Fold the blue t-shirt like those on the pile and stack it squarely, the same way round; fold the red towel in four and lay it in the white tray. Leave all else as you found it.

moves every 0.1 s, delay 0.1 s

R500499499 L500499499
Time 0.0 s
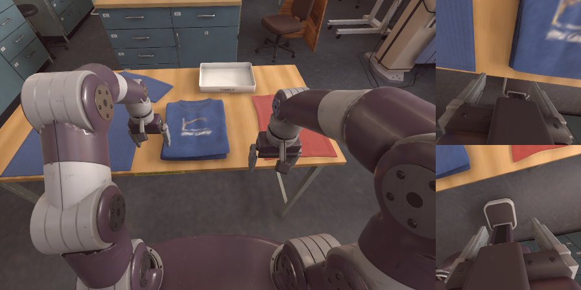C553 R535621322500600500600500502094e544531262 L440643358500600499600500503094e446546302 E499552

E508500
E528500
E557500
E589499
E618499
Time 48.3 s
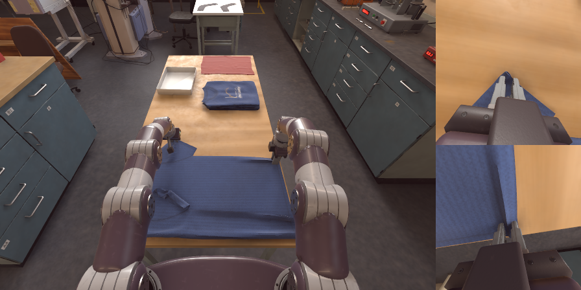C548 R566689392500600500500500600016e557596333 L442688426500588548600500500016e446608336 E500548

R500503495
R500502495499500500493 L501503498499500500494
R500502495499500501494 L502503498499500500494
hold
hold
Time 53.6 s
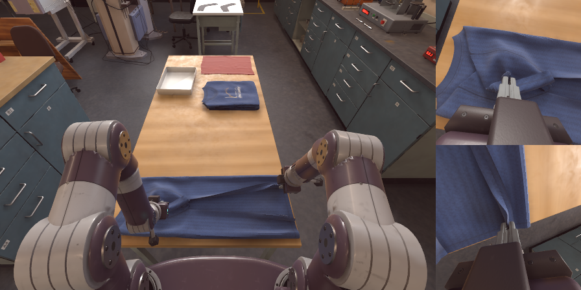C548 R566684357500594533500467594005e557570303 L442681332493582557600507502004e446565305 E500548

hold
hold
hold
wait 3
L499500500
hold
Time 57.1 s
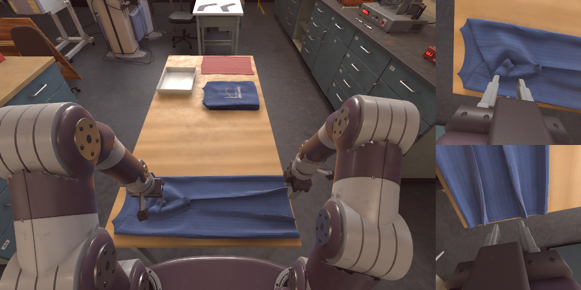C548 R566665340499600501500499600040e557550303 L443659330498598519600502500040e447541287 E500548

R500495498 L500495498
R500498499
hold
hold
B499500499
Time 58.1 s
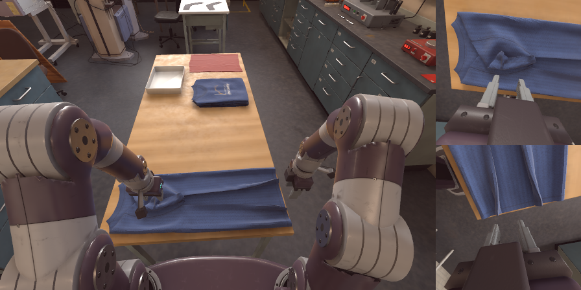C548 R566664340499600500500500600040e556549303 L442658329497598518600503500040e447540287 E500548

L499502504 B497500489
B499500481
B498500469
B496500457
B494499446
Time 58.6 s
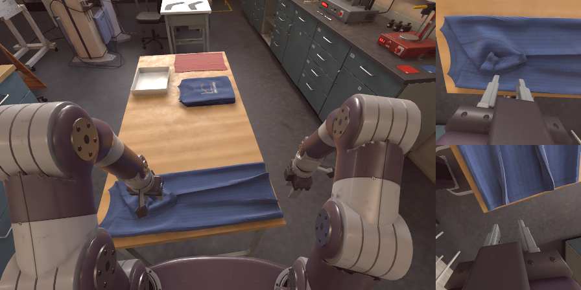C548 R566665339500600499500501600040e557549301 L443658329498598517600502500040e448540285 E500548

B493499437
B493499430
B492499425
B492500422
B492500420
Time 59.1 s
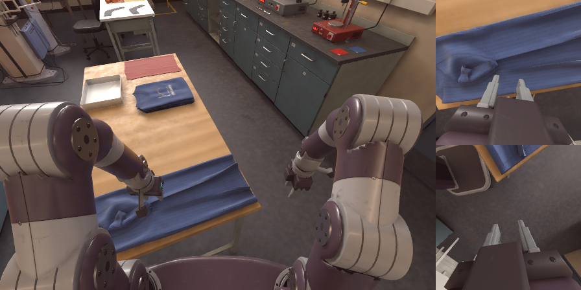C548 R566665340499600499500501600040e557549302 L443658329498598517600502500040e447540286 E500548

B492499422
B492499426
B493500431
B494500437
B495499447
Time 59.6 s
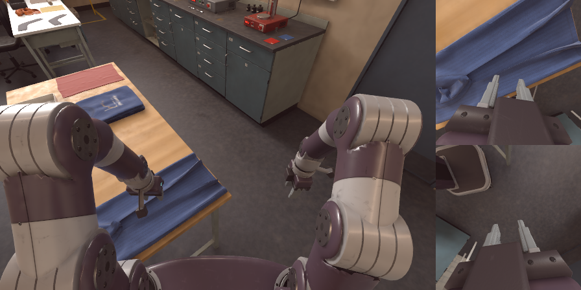C548 R566665340499600499500501600040e556549302 L443658329498598517600503500040e447540286 E500548

B495499457
B496499469
B498500481
hold
hold
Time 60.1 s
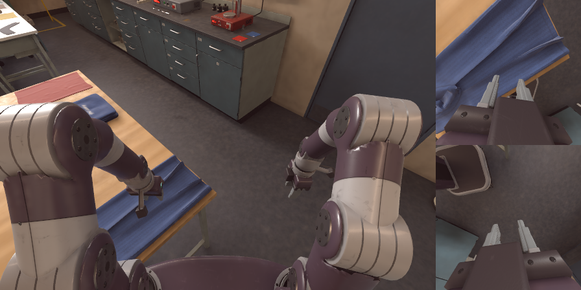C548 R566665340499600499500501600040e556549303 L443658329498598517600503500040e447540286 E500548

hold
hold
hold
R496499499500501500496 L500499502500499500496
R491499500500502500500 L500499506500498500500
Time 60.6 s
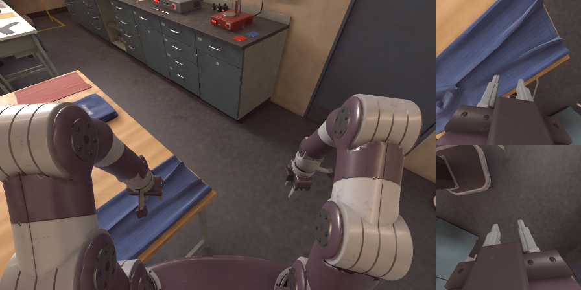C548 R565665340499600499501501600036e556549302 L443658330498598517600502500037e447541286 E500548

R484499501500504500500 L500500512499496499500
R477500501500505500500 L500500516499495499500
R470500502500507500500 L499501522499493499500
R465500503500508500500 L499501526499492499500
R459500503500510500500 L500502531498490499500
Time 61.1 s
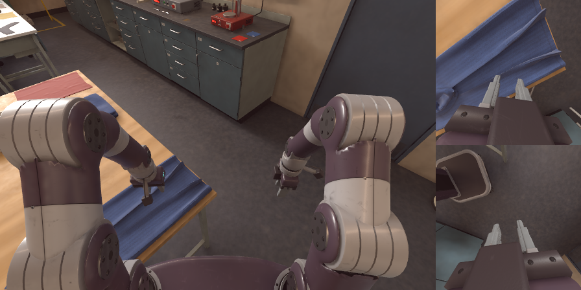C548 R552665341500600499511501599036e549549303 L443659340497599515599501511036e447544293 E500548

R454501503500511501500 L501504534498489499500
R452501504500512501500 L501506534498488499500
R453502505500512501500 L501506534499488498500
R453502505501512501500 L501507533499488498500
R454503505501512501500 L500508532499488498500
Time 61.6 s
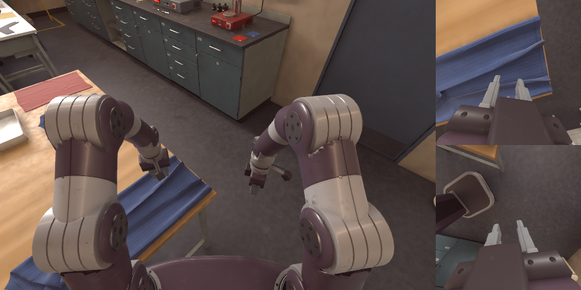C548 R528666344500600500532500595036e535551305 L443662358497600509595500532036e448552307 E500548

R455504504500513501500 L501509531498488499500
R456505504500513501500 L501509531498488499500
R456505505500512501500 L501510530499488499500
R457505506500512501500 L501511528499488498500
R458507505500512501500 L502513527499488498500
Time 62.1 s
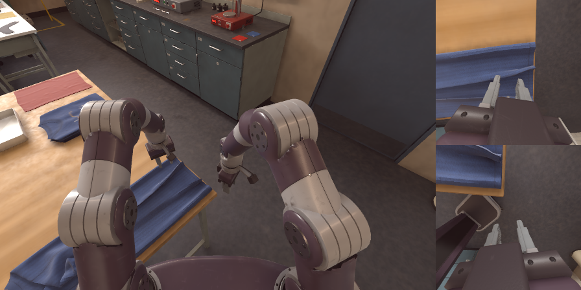C548 R504669347500600500552500585036e522557307 L444668374498600504585500552036e448565319 E500548

R460510505500512501500 L502514526499488499500
R465514505500511500500 L502516522499489499500
R470517504501509500500 L502518518499491499500
R476518503501507501500 L501516514499493499500
R481516503500506501500 L501513511500494499500
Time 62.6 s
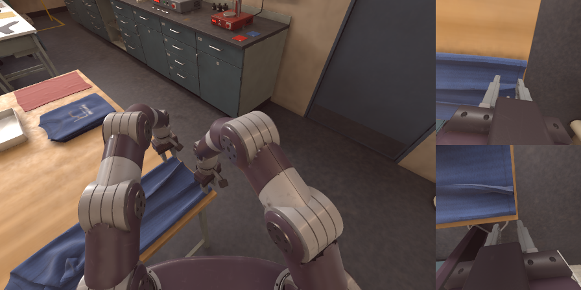C548 R487677349501600500567499574036e511566310 L445677386499600500574500567036e448579328 E500548

R487511501500505501500 L501509507500495499500
R493506500 L501506504
R497503500501501501500 L501502502
hold
hold
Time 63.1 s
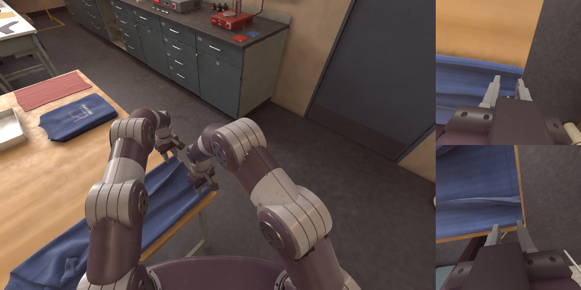C548 R483680350500600500570500571036e508570311 L445680388500600500571500570036e447584330 E500548

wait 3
R502499499 L502498498
hold
L502499499
R501499499
hold
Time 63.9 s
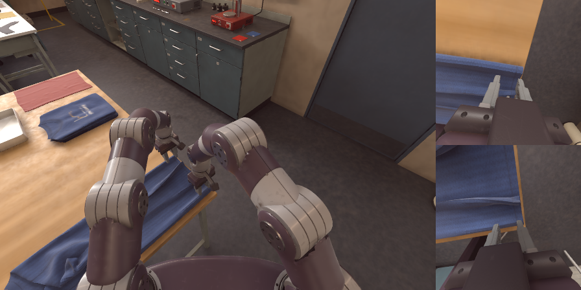C548 R483680350500600501570500571036e508570311 L445680388500600500571500570036e448584330 E500548

hold
R501501499 L500500499
R501503500 L500503499
R500507501 L500507499500499500500
R500509501 L500510499
R500511501 L500511499
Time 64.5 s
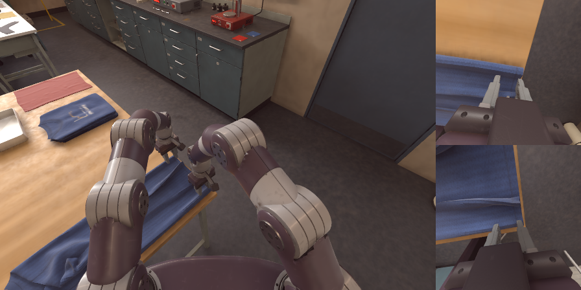C548 R483683351500600500570500571036e508572313 L445683388500600500571500571036e447586331 E500548

R500511501 L500511499
R500511502 L500511499
R500510502 L500510499
R500508501 L500507499
R501506500 L500505499
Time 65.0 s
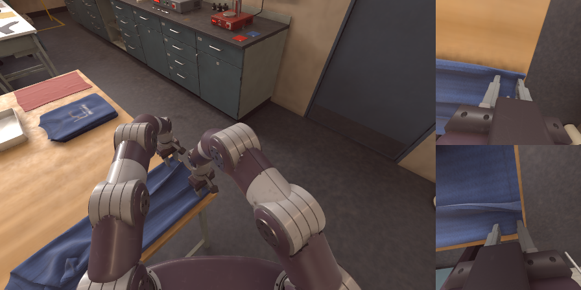C548 R482688352500600500570500571036e507577314 L444689388500600500570500571036e447590332 E500548

hold
hold
hold
R501504499500500500497 L501502499500500500497
hold
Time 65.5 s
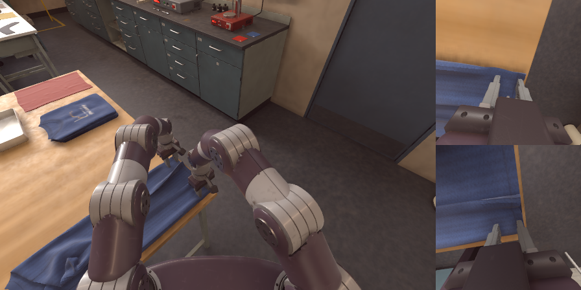C548 R482688353500600501571500571036e506577315 L444689389500600500570499571035e447591333 E500548

R501504499500500500497
R501504499500500500497
hold
hold
R501504499500500500497 L500502499500500500496
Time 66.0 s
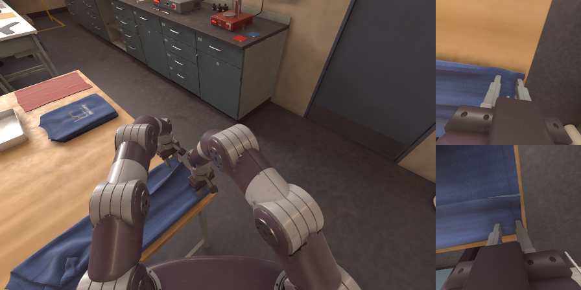C548 R482688353500600501571499571032e506577315 L444689389500600501570499571033e447591333 E500548

hold
hold
hold
R501504499500500501496 L501502499499500500497
L501502499499500500497
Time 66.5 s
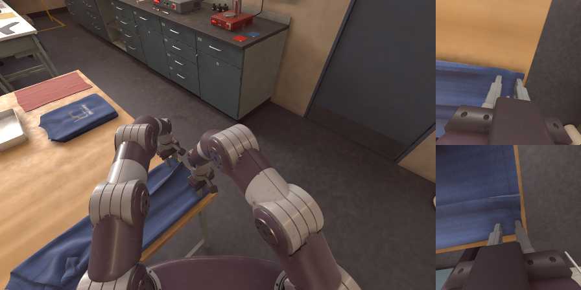C548 R482688353500600501571499571027e506577315 L444689389500600501570499571027e447591333 E500548

L501502499500500500497
hold
hold
hold
R501504499499500500496 L500502499499500500497
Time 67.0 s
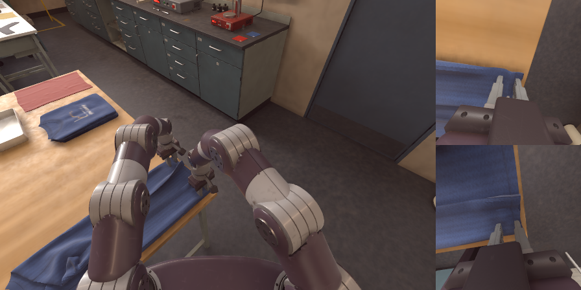C548 R482688353500600501571500571027e507577315 L444689389500600501570499571025e447591333 E500548

hold
R501504499500500500500
hold
R501504498500500500495 L500501498500500501496
hold
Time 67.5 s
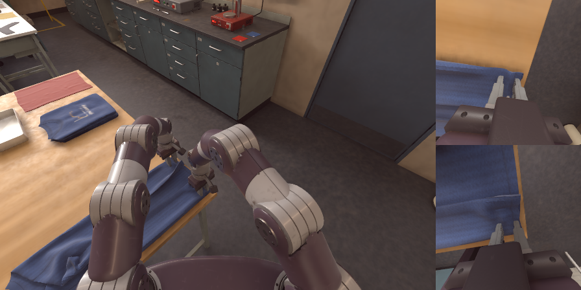C548 R482688353500600500571500571020e506577315 L444689389500600500570500571019e447591333 E500548

hold
hold
R501504499500500500495 L501502499500500500496
hold
hold
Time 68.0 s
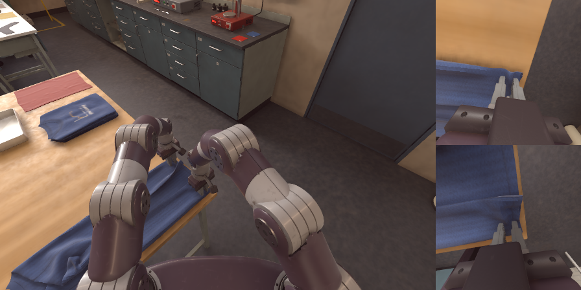C548 R482688353500600501571499571017e506577315 L444689389500600501570500571016e447591333 E500548

hold
R501503498500500500496 L500501498499501500496
hold
R501503499499500500493 L500501499500500500494
R501503499499500500493 L501501499500500500494
hold
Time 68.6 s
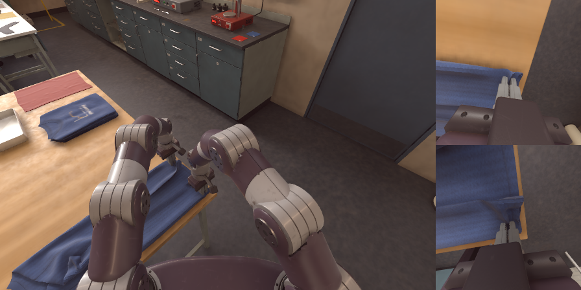C548 R482688353500600500571500571007e506578315 L444689389500600500571500571006e447591333 E500548

hold
hold
L500501499500500500490
hold
hold
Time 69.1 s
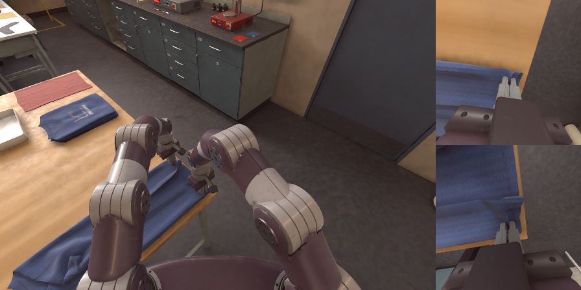C548 R482688353500600500571500571007e506578315 L444689389500600500571500570005e447591333 E500548

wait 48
R501501499501500500500 L500499499
R501499499 L501497499
R501496499502499500500 L501494499501500499500
R501492499502499500500 L501490499502500499500
R501487499503500499500 L501486499502500498500
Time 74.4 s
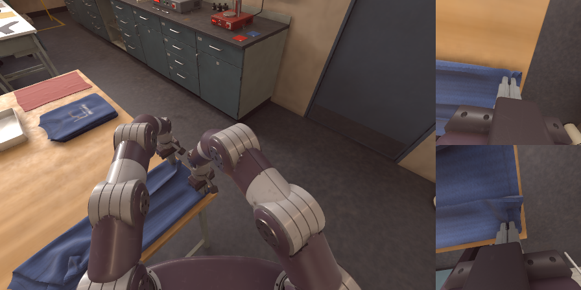C548 R483687352500600502570498571005e507575313 L445687388501600501571498570005e447588331 E500548

R501483500504500499495 L502483499502500498500
R501480501505499499500 L502480500503500497500
R502478501505499499500 L502477501503500497500
R502476501505500499500 L502475501503500497500
R503475502505500499500 L503474501503500497500
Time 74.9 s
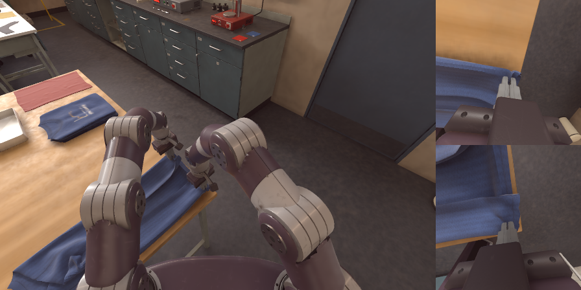C548 R483678353502600510570492571002e508569310 L445678389506600506571492570005e446581329 E500548

R503475502506499498500 L503474501504500496500
R503475502506499498500 L503474501504500496500
R503475502506499498500 L503474502503500496500
R503475502506499498500 L504475502503500496500
R503475503506500498500 L504474503504500496500
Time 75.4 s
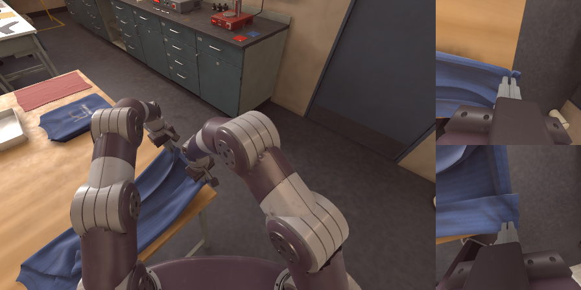C548 R484665355504598521568482571002e510560304 L446665390512598512570483570005e445572325 E500548

R504475503505500499500 L505474502504500497500
R504474504505499499500 L505474502503500497500
R505474504506499498500 L505474503503500496500
R505474504506500498500 L505474504504500496500
R504475504506500499500 L505475504504500496500
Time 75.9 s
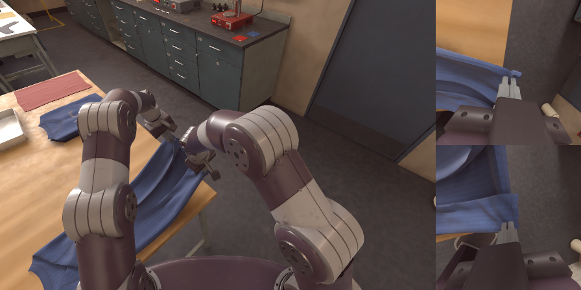C548 R486650357506595532567473569002e515551296 L448650393519596519568473568005e444564319 E500548

R504476504506499499500 L506475503504500496500
R505478503505499498500 L506477503503500497500
R505480503505500498500 L505479503503500497500
R504482503504500499500 L504482503503500498500
R503485503503500499500 L503485502502500498500
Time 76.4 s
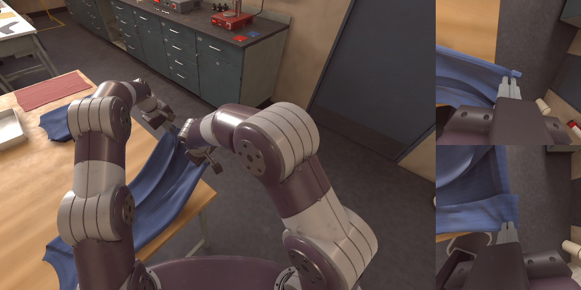C548 R487640359508591540566465567002e517547292 L451640395524594524566466566005e444560317 E500548

R503489502503500499500 L503488502502500498500
R502492501 L503491501
R502494500 L502494500501500499500
R502496500501500500500
hold
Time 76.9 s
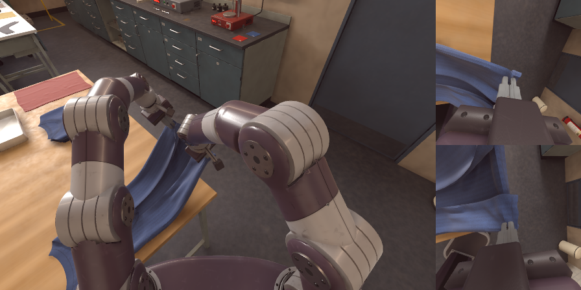C548 R488635361509590543566463565002e519545290 L451635396527593527565462566005e444558315 E500548

L501499499
hold
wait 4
B498502500
B492508500
B485515499
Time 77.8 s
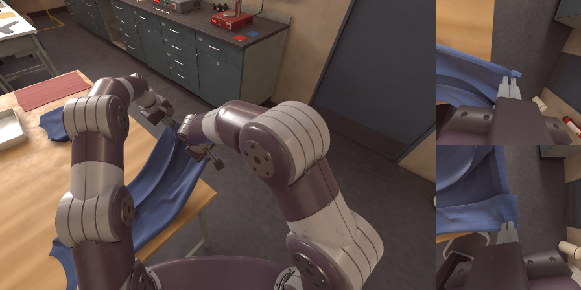C548 R488635360509590543566463565002e518545288 L451636395526593526565463566005e443558314 E500548

B478523499
B471529500
B465535500
B460540500
B456544500
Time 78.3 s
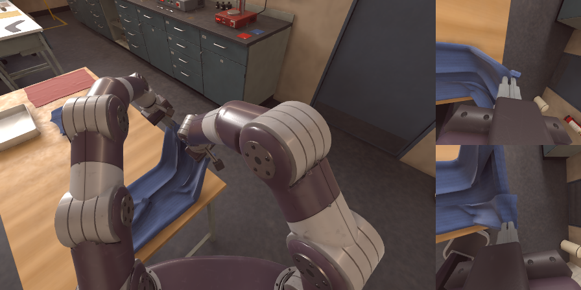C548 R488635360509590543566462565002e516545287 L451635395527593527565462566005e441558312 E500548

B453547500
B452549499
B451550499
B450550500
B452547500
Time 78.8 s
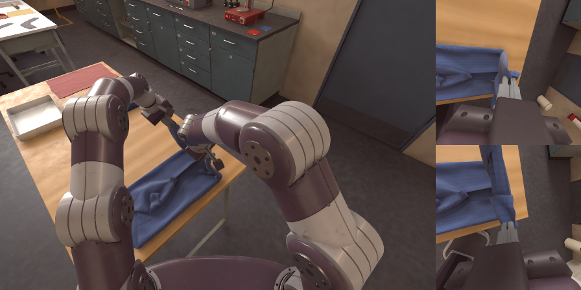C548 R488635361509590543566462565002e516545287 L452635396527593527565462566005e441558313 E500548

B455545500
B459541500
B464537500
B469532499
B475525499
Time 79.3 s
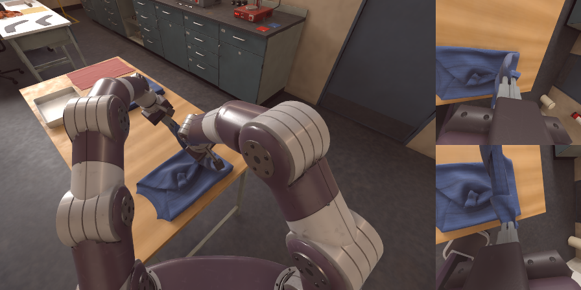C548 R489635361509590543566462565002e518545289 L452635396527593527565462566005e443558315 E500548

B481518500
B489511500
hold
hold
hold
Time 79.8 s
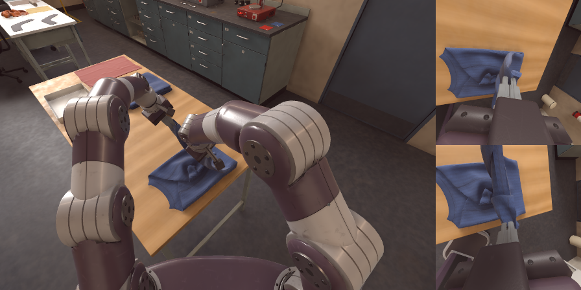C548 R489635361509590543566462565002e520545290 L452635396527593527565462566005e445558316 E500548

hold
hold
hold
hold
hold
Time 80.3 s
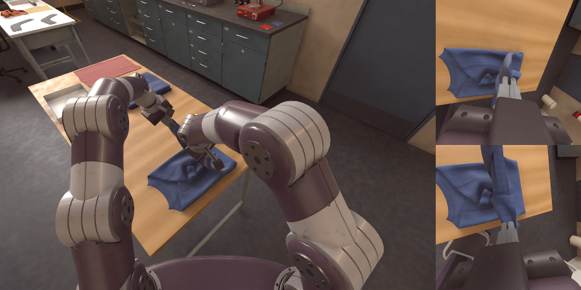C548 R488635361509590543566462565002e519545290 L452635396527593527565462566005e444558316 E500548

hold
hold
R500500497 L500499497
R499501496 L499501497
R497503496 L497503496
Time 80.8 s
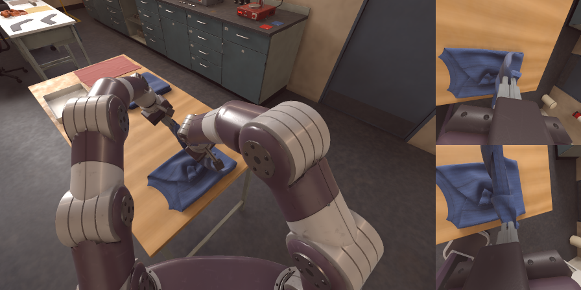C548 R488635360509590543566462565002e519545289 L451636395527593527565462566005e444558315 E500548

R496505495501500499500 L496505495501500499500
R495507493 L495506493
R494508491501500499500 L494508492501500499500
R493510490501500499500 L492510491501500499500
R493512489501500498500 L492513490501500499500
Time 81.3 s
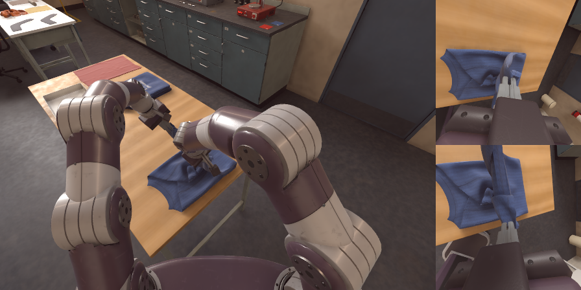C548 R485639357510589544565460565002e515547289 L448639393528592528565460565005e441557314 E500548

R492515489501500498500 L491514490502500499500
R491516489501500498500 L490515489502500499500
R491517488501500498500 L490516489502500498500
R491517488502500499500 L491517489
R492517489502500499500 L492517490502500499500
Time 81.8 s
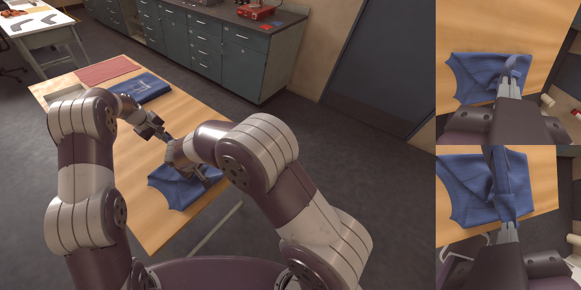C548 R480648352514588546564457564002e509551289 L443648388531590531564457564005e438558313 E500548

R493518490501500498500 L493518490502500499500
R493519490501500498500 L492518491502499498500
R492518490502500498500 L492518491502499498500
R493519490 L493519491502500499500
R494519491501499499500 L493520491502500499500
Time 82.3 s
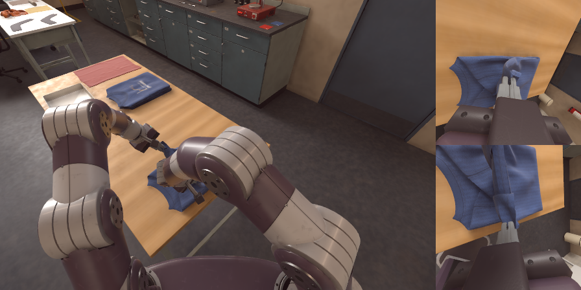C548 R476658347517586548562453562002e502558289 L439658383533588534562453563005e434562313 E500548

R495520491502499498500 L494520492501500498500
R495520492502500498500 L494519493502500498500
R495521493501500498500 L495520494
R496520494501500498500 L496520494502500499500
R497519494502500499500 L497519495
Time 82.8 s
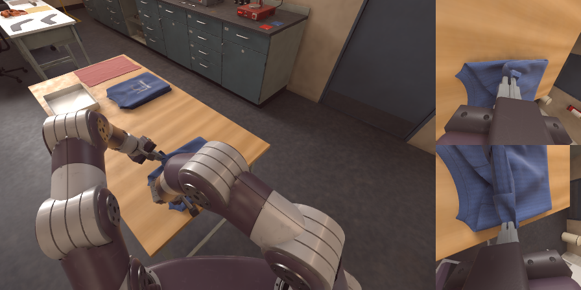C548 R472669343520584550560449561002e495567290 L435670380536586536561449561005e430569315 E500548

R498518495502500499500 L497517496502500499500
R499516496501500499500 L498515497502500498500
R499513497 L499513497
R500510497501500499500 L499511497
R500509497 L500508498501499500500
